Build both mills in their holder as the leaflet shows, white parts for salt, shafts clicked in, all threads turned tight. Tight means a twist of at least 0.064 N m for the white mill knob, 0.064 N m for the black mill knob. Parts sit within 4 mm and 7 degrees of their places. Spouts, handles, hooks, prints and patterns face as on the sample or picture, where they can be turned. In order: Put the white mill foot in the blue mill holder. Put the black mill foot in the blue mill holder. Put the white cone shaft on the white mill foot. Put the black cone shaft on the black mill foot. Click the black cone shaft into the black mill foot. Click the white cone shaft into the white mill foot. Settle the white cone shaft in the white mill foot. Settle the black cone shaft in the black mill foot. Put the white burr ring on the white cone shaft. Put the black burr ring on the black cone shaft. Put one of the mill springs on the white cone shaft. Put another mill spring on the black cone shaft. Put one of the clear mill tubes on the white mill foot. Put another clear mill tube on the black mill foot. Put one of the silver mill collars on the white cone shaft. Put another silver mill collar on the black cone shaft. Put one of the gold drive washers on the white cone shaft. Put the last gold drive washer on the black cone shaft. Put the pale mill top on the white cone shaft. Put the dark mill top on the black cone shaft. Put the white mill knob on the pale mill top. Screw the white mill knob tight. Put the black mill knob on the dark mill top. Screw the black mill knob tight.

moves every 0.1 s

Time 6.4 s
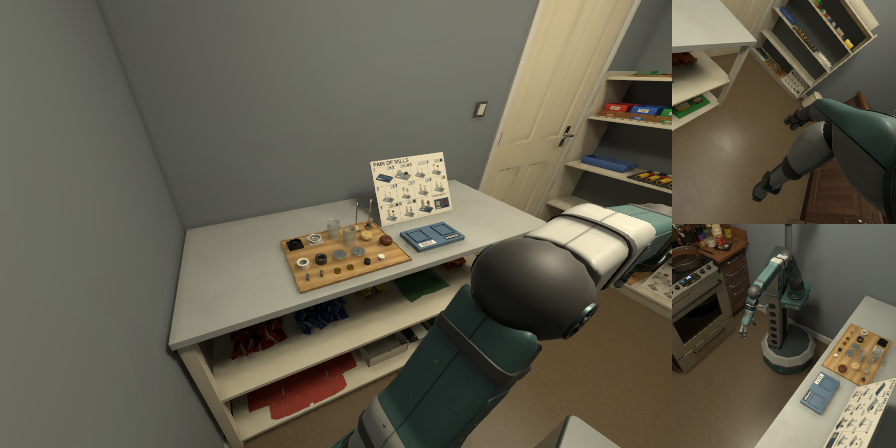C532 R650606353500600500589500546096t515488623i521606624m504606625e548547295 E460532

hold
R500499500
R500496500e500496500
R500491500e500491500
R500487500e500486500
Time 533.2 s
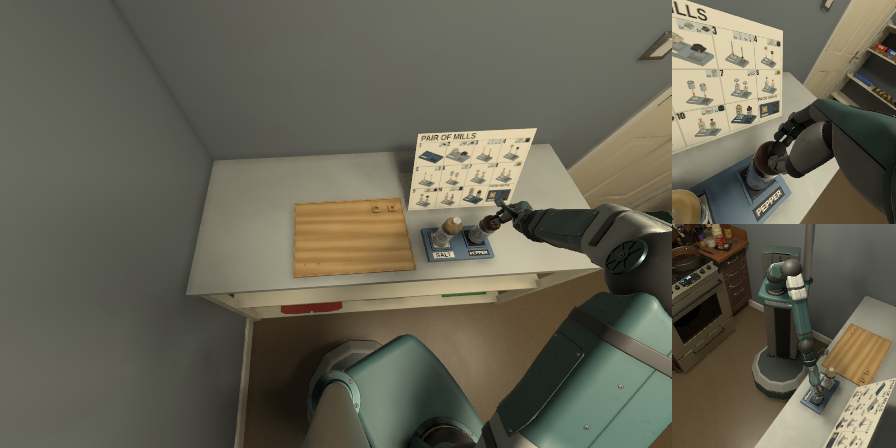C562 R628675350482595525581500558025t513526624i524565625m506566625e584561267 E562562

Rt501500500i500503500m500503500
Rt502500500
Ri500502500
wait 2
R499500501496494497500
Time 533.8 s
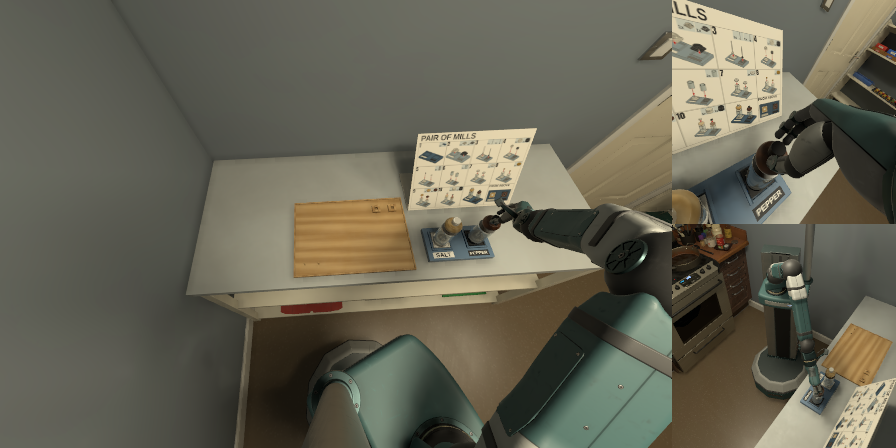C562 R628675350483595525581500559028t515525624i524568625m506569625e584561267 E562562

R499500502491486493500
R498500504485474486500
R497500504482465480500
R495500503484460476500
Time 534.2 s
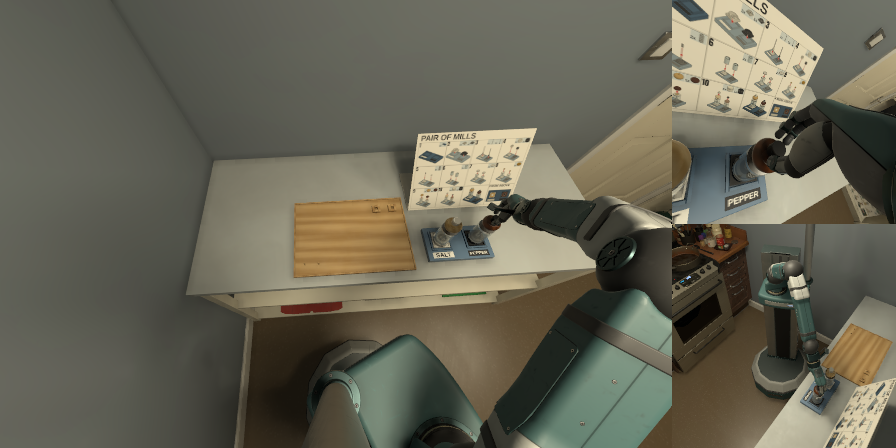C562 R628675351501600500551499586028t515525624i524569625m506569625e583562269 E562562

R494500501487461475500
R495500500491469479500
R497500500495479485500
R499500500498490492500
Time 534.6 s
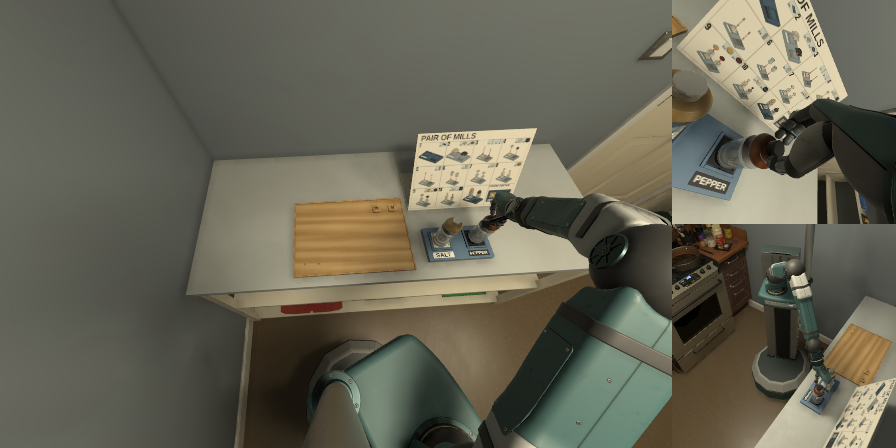C562 R627675351529596495513501599028t515525624i524569625m506569625e581562270 E562562

R499500500500497497500
hold
R500500500500500500500
Rt500504500i500496500m500495500
hold
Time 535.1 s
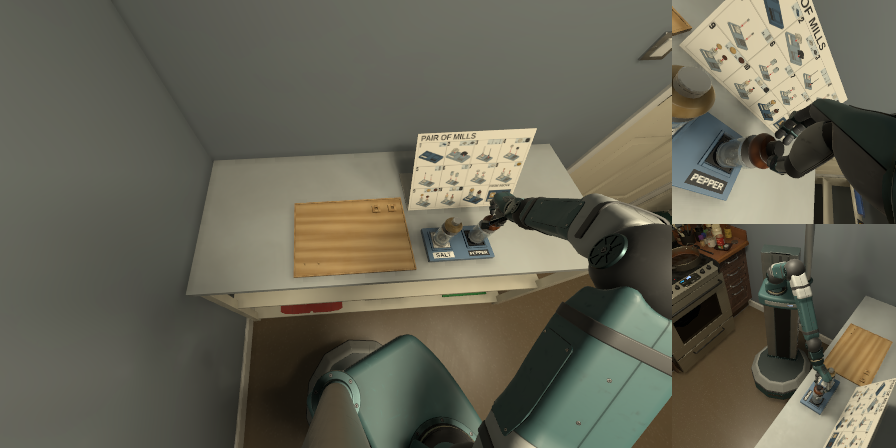C562 R627675351530595496512500599027t515526624i524568625m506568625e581561270 E562562

Ri500495500
Rt500498500i500495500m500495500
Ri500495500m500495500
Ri500495500
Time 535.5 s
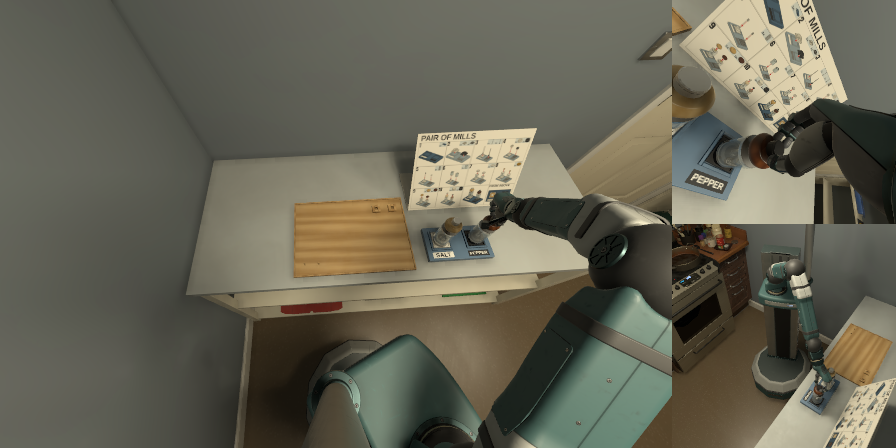C562 R627675351530595496512500599021t515526624i524562625m506562626e581561270 E562562

Rt501502500i499499500m500500499
Rt501508499i499499499m500499499
Rt501512498i499498499m500498499
Ri499496498m500496498
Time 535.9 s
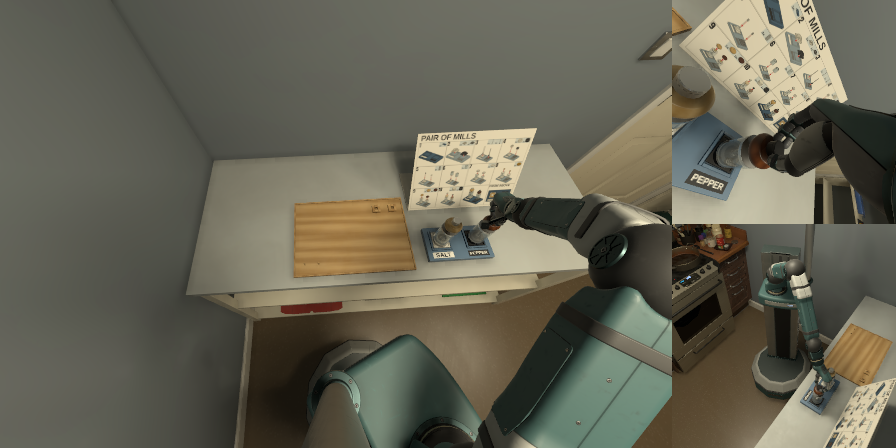C562 R627675351530595496512500599019t515528624i524562625m506562625e581561270 E562562

R500500500500501501500t501510498i499494498m500494498
R501500500501504503500
R502499500502509507500
R503499499504517513500
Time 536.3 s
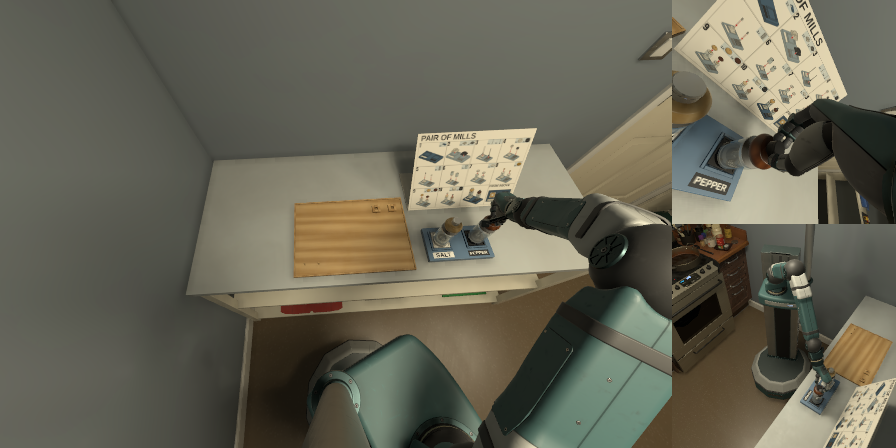C562 R627675351525597495518500598018t514528624i524561625m506561625e581562270 E562562

R504499499506525518500
R505499498510531521500
R505499497512534521500
R503500496514533519500
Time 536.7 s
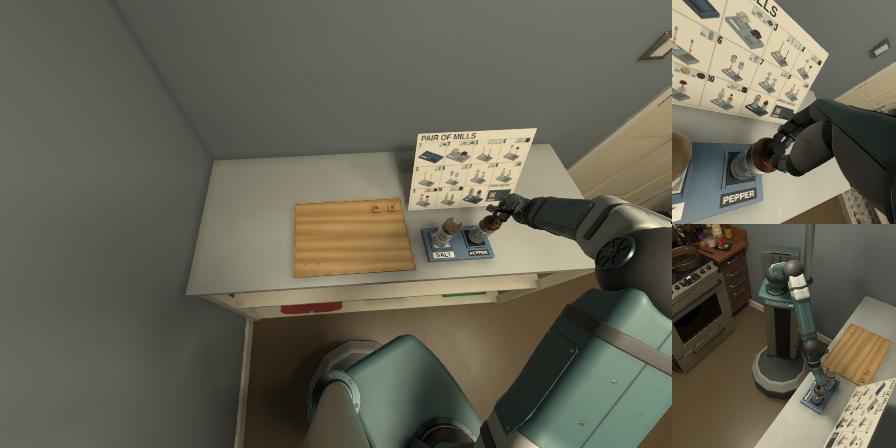C562 R628675351496600503557500582017t511529624i524561625m506561625e583562269 E562562

R503500496515529516500t506510498
R502500496513522511500
R502500497509514507500
R501500499505507504500t508509498
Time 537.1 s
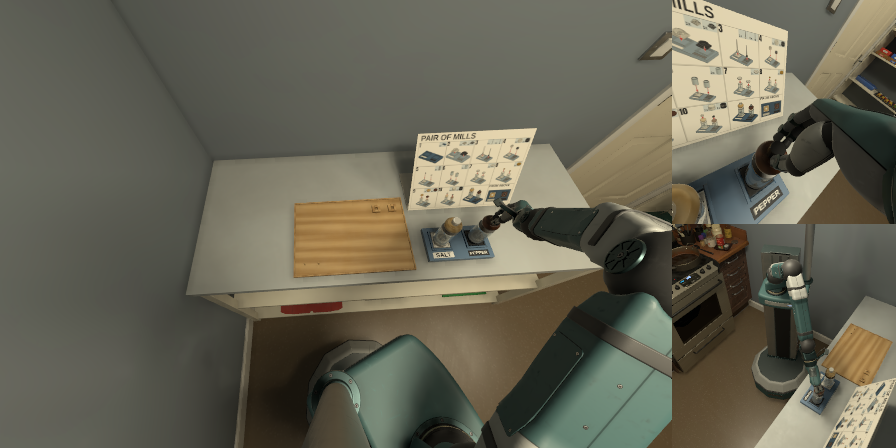C562 R628675350483596524580500559017t511529624i524561625m506561625e584561268 E562562

R501500500
hold
Rt509510498
R501500499500500500500
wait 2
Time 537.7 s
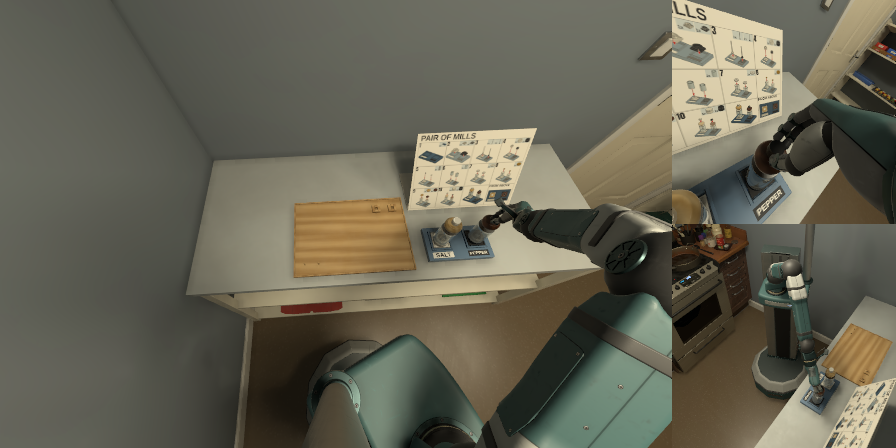C562 R628675350482595526582500558017t513529624i524562625m506560625e584561268 E562562

R500500500
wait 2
Rt506507499m500497499
Rt502502500i500498500m500499500
Rt500499500i500501500m500501500
Rt500497500i500503500m500504500
Rt500495500i500505500m500505500
hold
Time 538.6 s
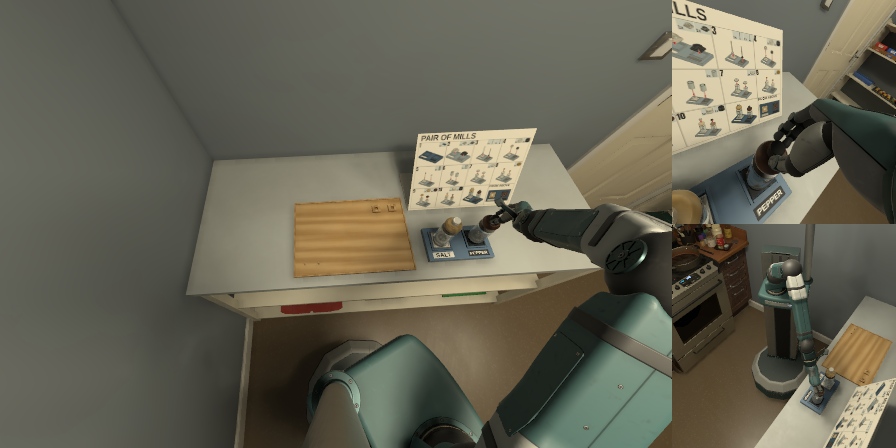C562 R628675350482595526582500558023t512526624i524565625m506563625e584561268 E562562

Rt500498500i500503500m500503500
Rt501500500i500502500m500504500
Rt502501500
Ri499501500
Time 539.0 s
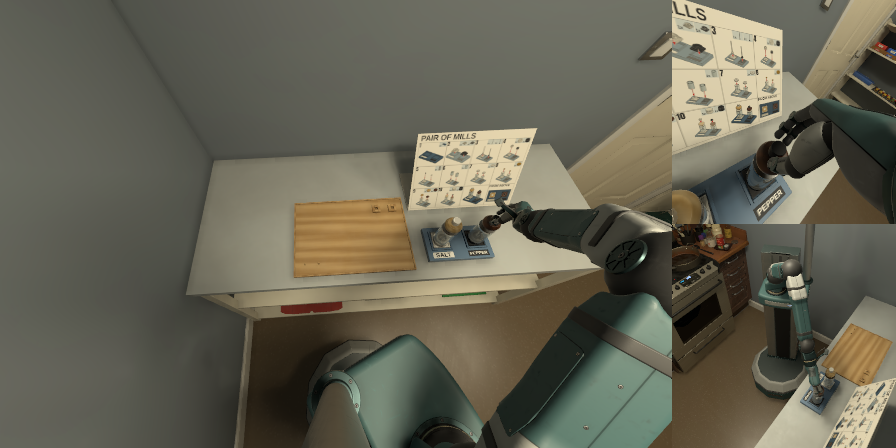C562 R628675350482595526582500558029t513524624i525568626m506568625e584561268 E562562

hold
Rt501500500
hold
R500500500499499499500t501501500i500499500
R500500501496494497500
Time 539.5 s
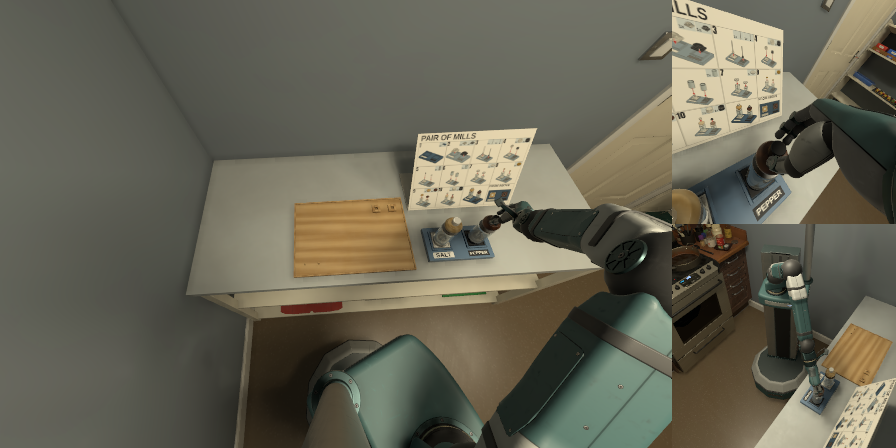C562 R628675350483595524581500559028t515525624i524568625m506568625e584561268 E562562

R499500502492487493500
R498499503487477487500
R497499503483468482500
R496499503484464479500
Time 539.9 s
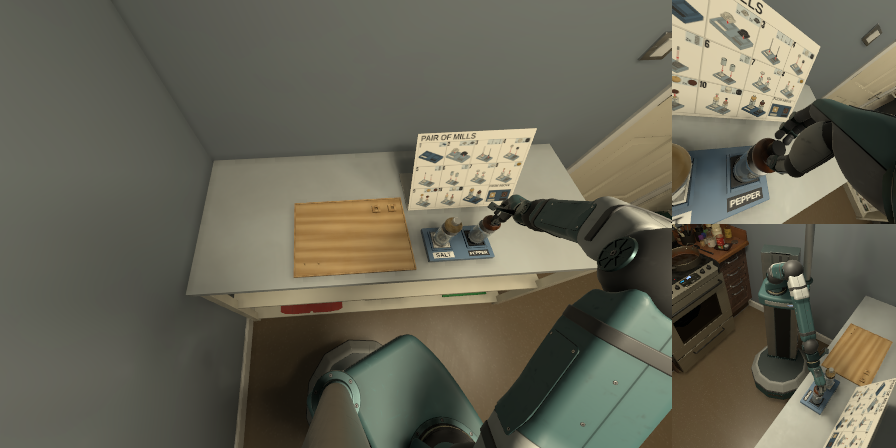C562 R628675351499600502554499584028t515526624i524568625m506568625e583562269 E562562

R495500502487464478500
R496501501491471481500
R497500500495480486500
R498500500498490493500
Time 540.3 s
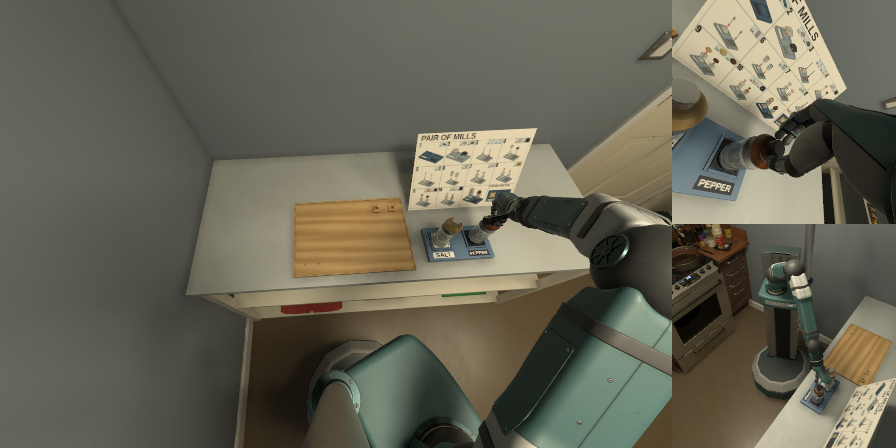C562 R627675351524597495519500598028t515526624i524568625m506568625e582562270 E562562

hold
hold
hold
Rt500504500i500495500m500496500
hold
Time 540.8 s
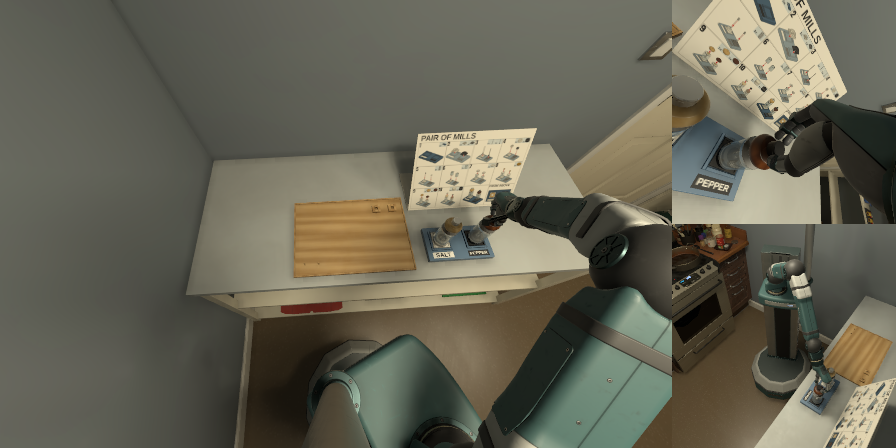C562 R627675351525597495519500598024t515527624i524566626m506567625e581562270 E562562

Rt500504500i500495500m500496500
Rt500499500i500494500m500496500
Ri500494500m500496500
Ri500499500m500495500
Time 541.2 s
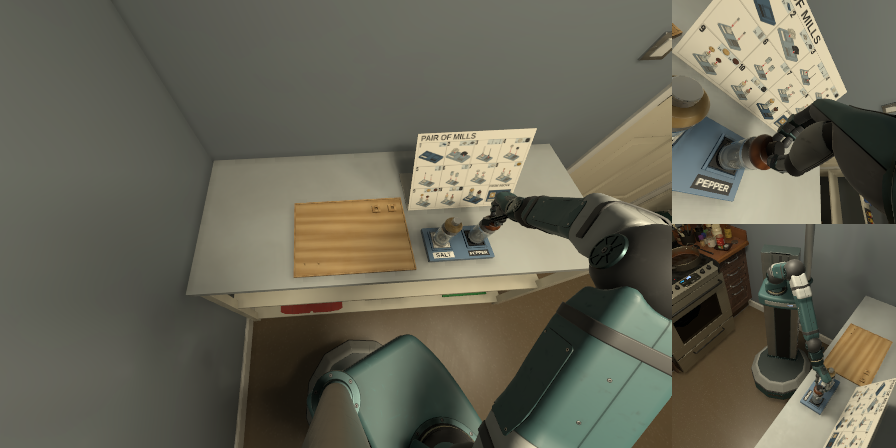C562 R627675351525597495519500598020t515526624i524561626m506562625e581562270 E562562

Rm500495500
Rt501505499i500496499m500500499
Rt501510498i499493498m500498498
Rt501509498
R501500500500502501500t501509498m500496499
R501500499501505504500t501509498m500496499
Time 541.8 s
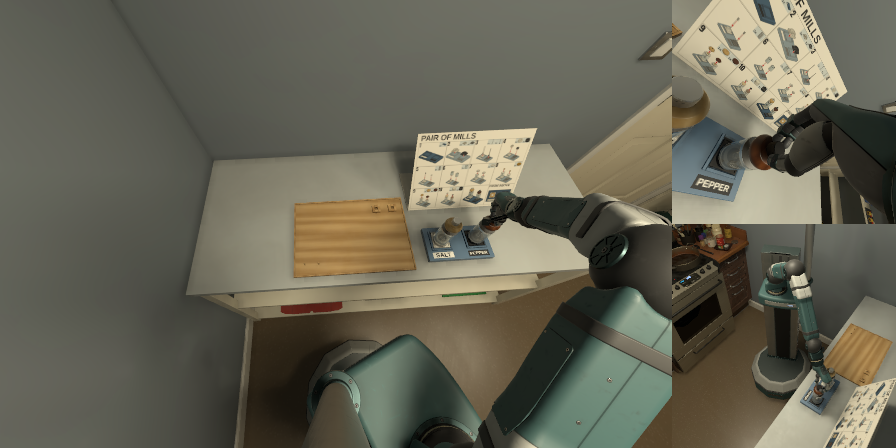C562 R627675351524597495519500598018t515528624i524560626m506562625e582562270 E562562

R502499499503511508500t501510498i499494498
R503499499505518513500
R504499499507524516500
R504499498509528518500
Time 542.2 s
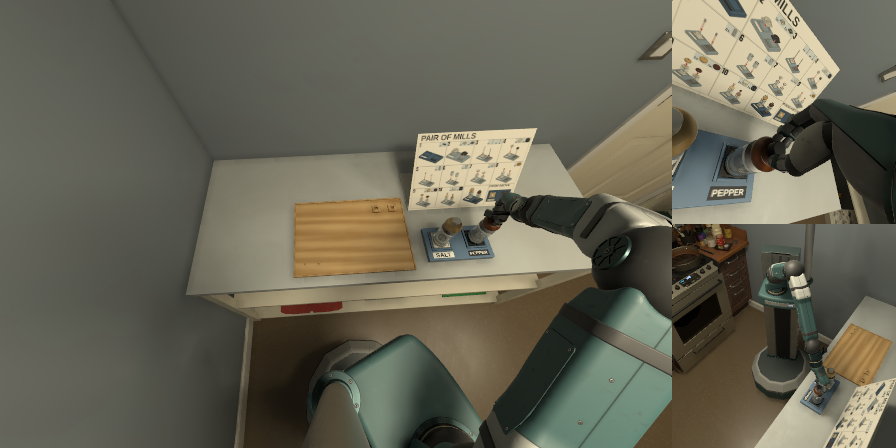C562 R627675351507600497542500591018t513528624i524559625m507562625e583562269 E562562

R504500497511529517500
R503500496513527515500t505511497m499494497
R502500496511522512500t506512497i498494498m499493497
R502500497508515508500
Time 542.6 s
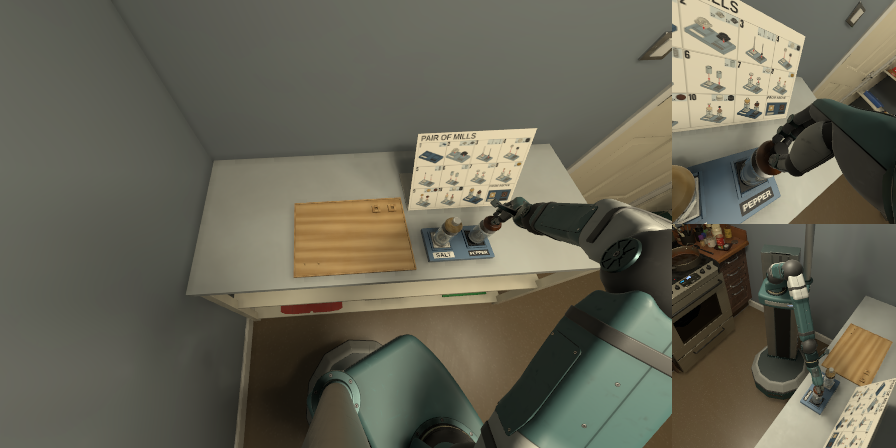C562 R628675351486598515573500569016t513529624i524557625m506563625e584561268 E562562

R502500498505509504500t505512497m500492497
hold
hold
R501500500500500500500
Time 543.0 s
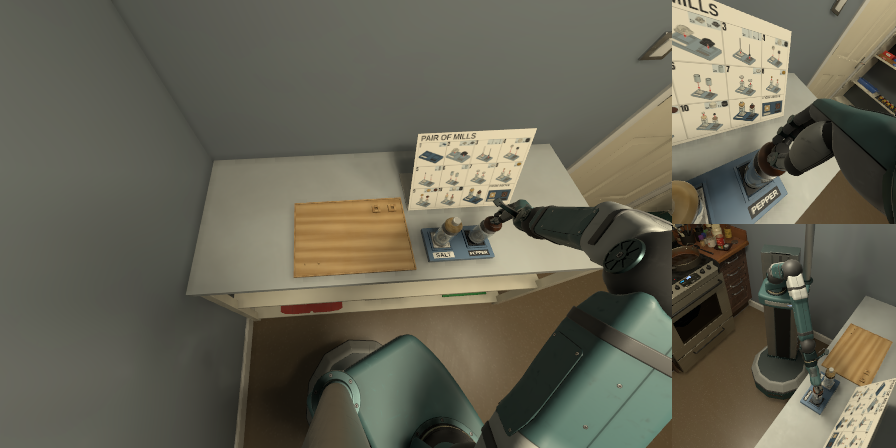C562 R628675351484597520578500563015t516530624i523556625m506562625e584561268 E562562

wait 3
Rt501511497i500497499
hold
hold
Rt500505499i499499500m500496499
Rt501500500i499500500m500499500
Rt500498500i500502500m500502500
Rt500496500i500504500m500504500
Rt500495500i500511500m500506500
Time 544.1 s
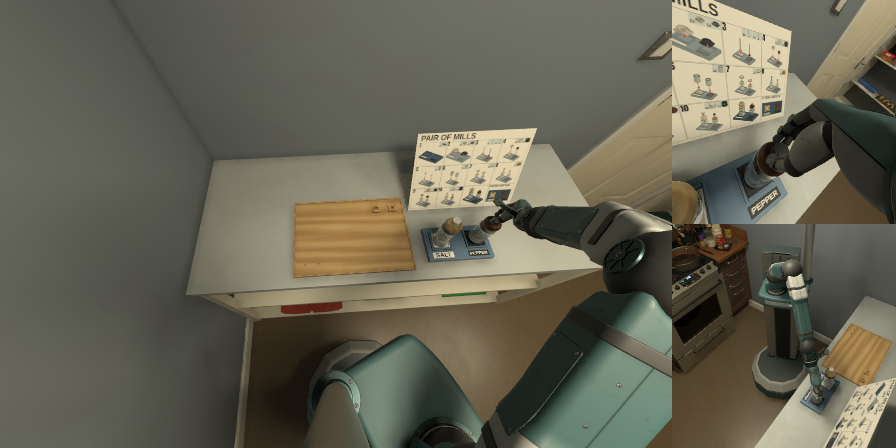C562 R628675351484597520578500563021t516526624i524560625m507565625e584561268 E562562

Rt499495500i500512500
Rt499497500i500511500
Rt499501500i500504500
Ri500500501
Ri500498500
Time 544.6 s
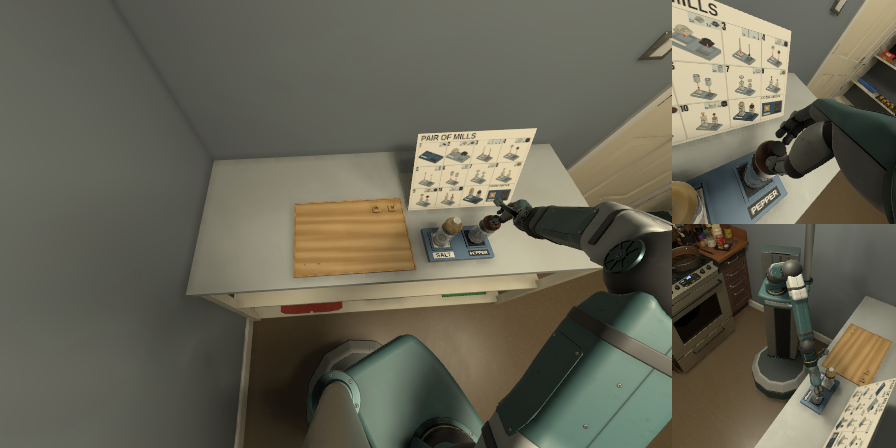C562 R628675351484597520578500563031t515524624i524570626m507569625e584561268 E562562

hold
hold
Rt500504500i500495500m500495500
Ri500496500
Rt500504500i500496500m500495500
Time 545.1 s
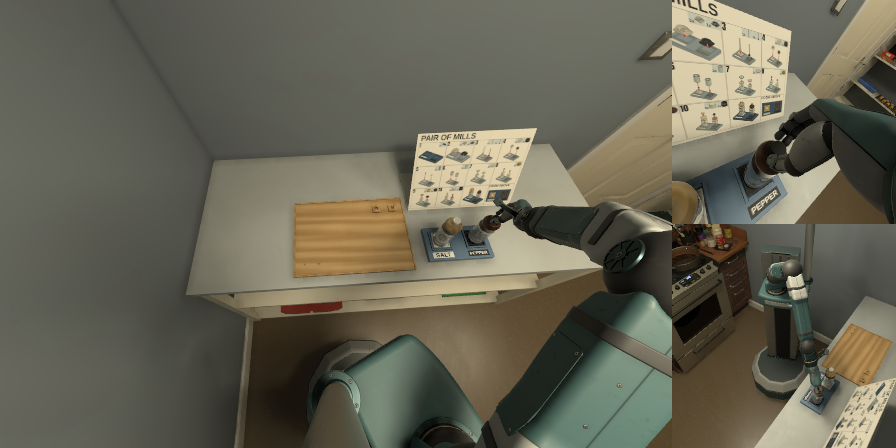C562 R628675351484597520578500563023t515527624i524565625m507565625e584561268 E562562

Rt500504500i500495500m500495500
Rt500499500m500495500
Ri500495500m500499500
Rt500503499i500500499m500499499
Rt500509498i500499499m500498498
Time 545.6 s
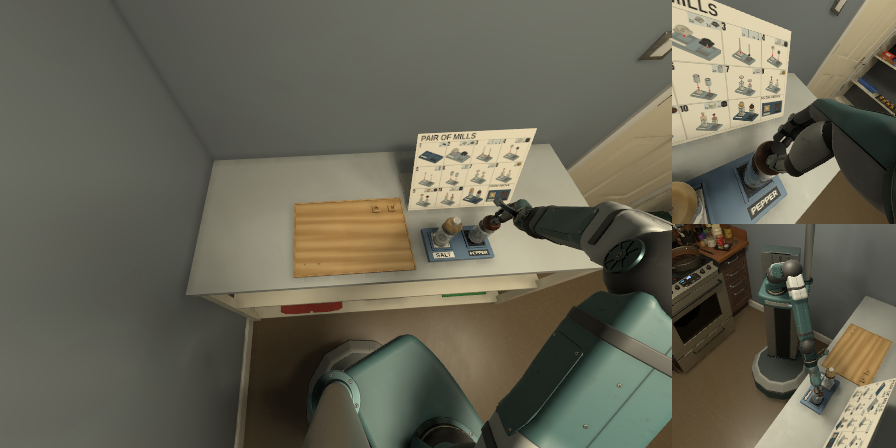C562 R628675351484597520578500563020t515527624i524562625m507562625e584561268 E562562

Rt501512497i499498499m500496498
Rt501512497i499496499m499495498
Rt501510498i499495499
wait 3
R500498499
R500497499
R501497500
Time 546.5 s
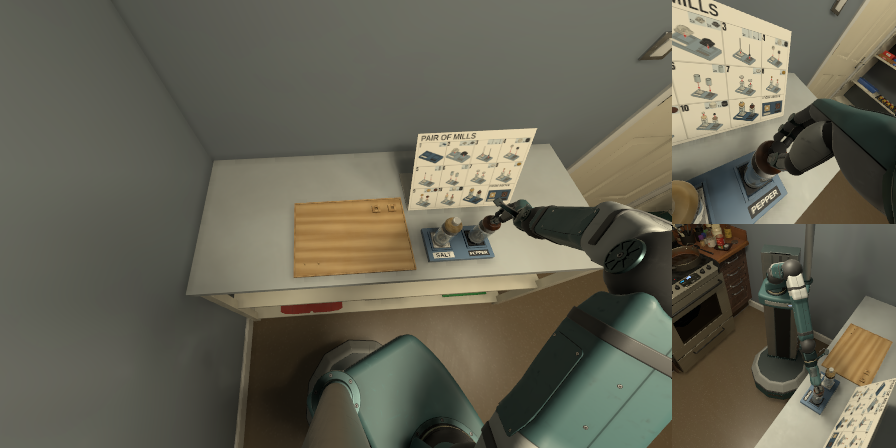C562 R628675350484597520578500563018t515529624i524562625m506562625e584561267 E562562

R501496500
hold
hold
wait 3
R500499499
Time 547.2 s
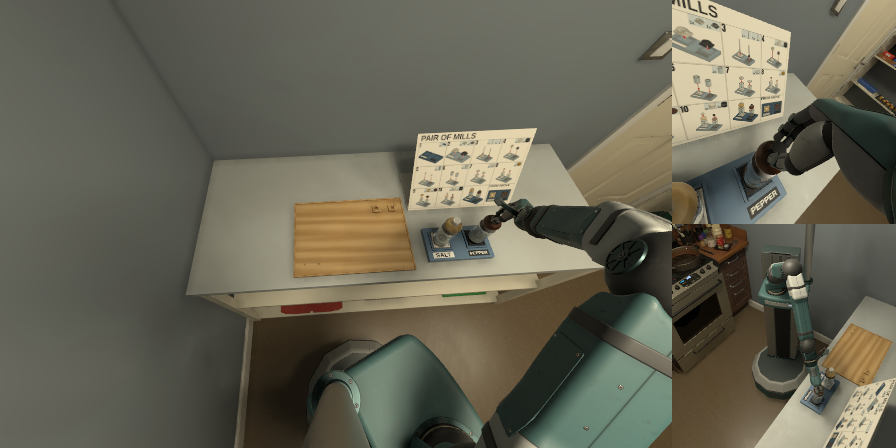C562 R628674350484597520578500563018t515529624i524562625m506562625e584561267 E562562

R500500499
R500501500
R500502500
hold
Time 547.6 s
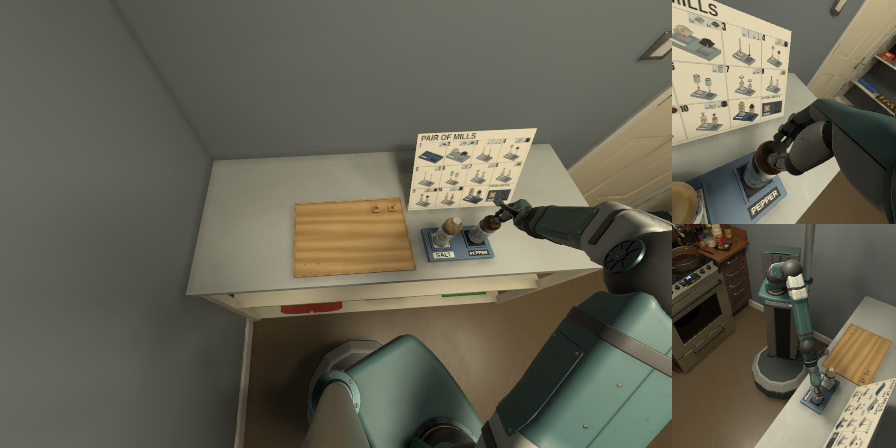C562 R628675351484597520578500563018t515529624i524562625m506562625e584561268 E562562

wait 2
Rt500507498i500496499m500496499
Rt500502500i500499500m500499500
Rt500499500i500501500m500501500
Rt500497500i500504500m500503500
Rt500495500i500505500m500505500
Rt500483500i500517500m500517500
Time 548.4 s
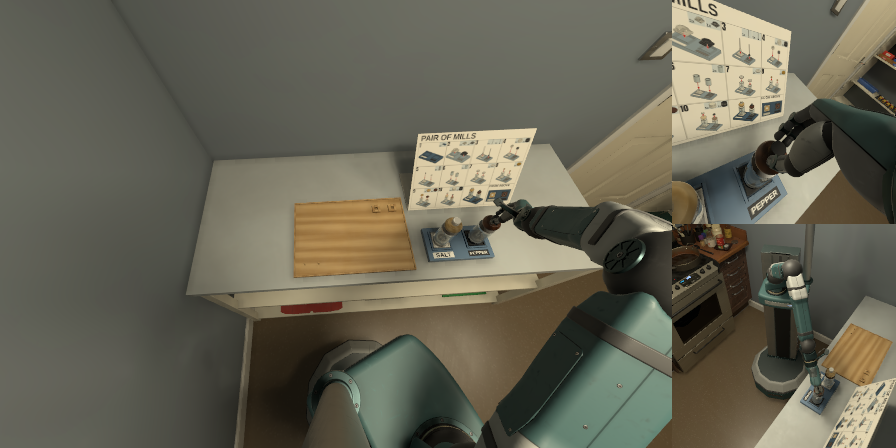C562 R628675351484597520578500563027t515525624i524566625m506566625e584561268 E562562

Rt500482500i500519500m500519500
Rt500487500
hold
hold
hold
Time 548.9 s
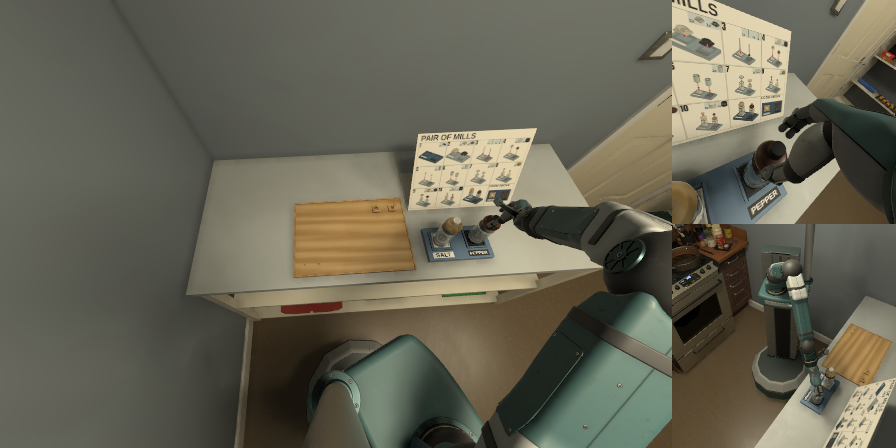C562 R628675351484597520578500563060t515509625i524584625m506584625e584561268 E562562

hold
R500499500
R500493500
R500484499
R499475498499499499500
